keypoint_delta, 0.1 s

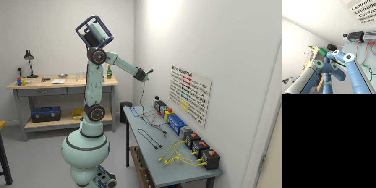R 42 354 1521, 19 30 93, 1 95 -31, 13, tips 0 28 101, 8 -2 141, -8 -2 141. Base. Camera 795, 1 32 95, 100 -3 0

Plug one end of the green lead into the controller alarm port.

R499463496505473504507484507t500500500i484499491m516498490 B500500500
